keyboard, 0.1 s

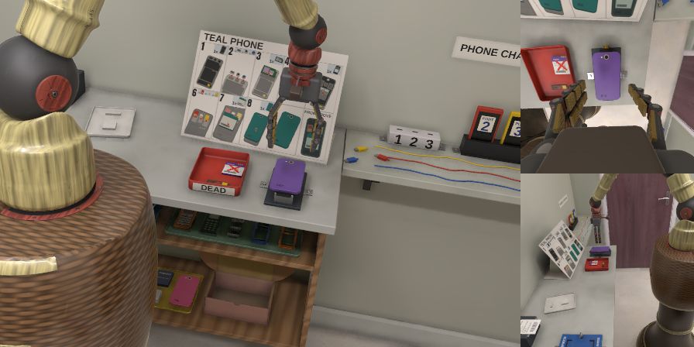R 141 692 1250, 0 100 1, 99 0 -16, 88. Base. Camera 831, 5 53 84, 100 -9 0

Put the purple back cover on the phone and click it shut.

esc
